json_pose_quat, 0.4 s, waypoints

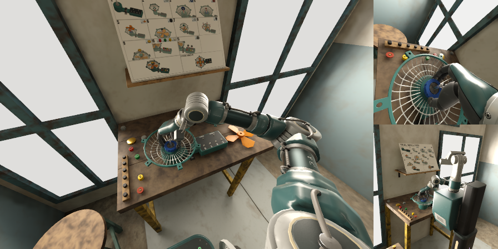R 410 -83 93, -1 -1 -100, 65 76 -1, 44, tips 12 16 124, 24 75 125, 6 76 125, -9 40 60, -21 41 54. Base. Head -21 43. Camera 69 -34 498, 71 -26 -66, -36 -93 -2
{"arm": {"position": [0.410, -0.083, 0.093], "rotation": [0.001, -0.344, -0.939, 0.006], "gripper": 0.044, "thumb": [0.012, 0.016, 0.124], "index": [0.024, 0.075, 0.125], "middle": [0.006, 0.076, 0.125], "ring": [-0.009, 0.040, 0.060], "little": [-0.021, 0.041, 0.054]}, "base": [0.000, 0.000, 0.000], "head": [-0.364, 0.759]}

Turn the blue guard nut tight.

{"arm": {"position": [0.412, -0.083, 0.092], "rotation": [0.000, -0.495, -0.869, 0.000], "gripper": 0.046, "thumb": [0.012, 0.015, 0.124], "index": [0.024, 0.077, 0.125], "middle": [0.006, 0.078, 0.125], "little": [-0.021, 0.040, 0.054]}}
